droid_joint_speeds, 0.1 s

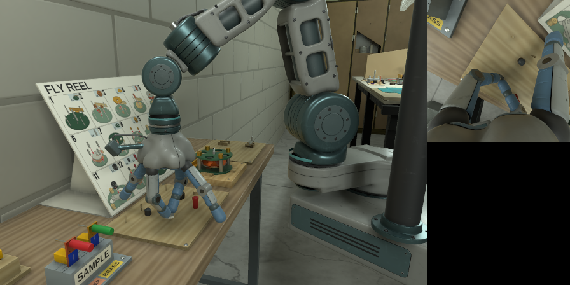R joints -71 14 7 126 0 47 123, 277 412 31, 0 0 -100, 40 -91 0, 1, tips 0 -9 156, 114 0 146, 0 11 156, -114 0 146. Torso joints 583. Base. Camera -233 713 317, 75 -62 -25, -64 -77 -1

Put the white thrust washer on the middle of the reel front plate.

[0.20, 0.06, -0.45, -0.02, 0.00, 0.47, -0.26, 1.00, 0.000, 0.000, 0.000, -0.011, 0.000, 0.006, 0.000, 0.000, 0.000, 0.016, 0.000, 0.012, 0.000, 0.000, 0.000, 0.00]
